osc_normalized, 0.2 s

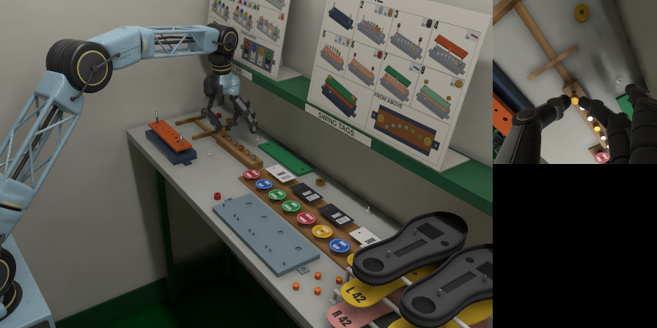R 855 221 73, 1 -1 -100, 79 -62 1, 12, tips 0 -19 176, 30 98 175, 0 16 178, -30 95 176. Base. Camera 68 -1015 783, 50 70 -51, 81 -58 -1

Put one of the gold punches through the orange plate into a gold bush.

[-0.050, 0.006, 0.075, 0.003, 0.006, 0.007, 1.00, 0.000, 0.000, 0.000, 0.000, -0.014, -0.002, 0.000, 0.000, 0.000, 0.000, 0.000, 0.000, 0.000, 0.000, 0.000]
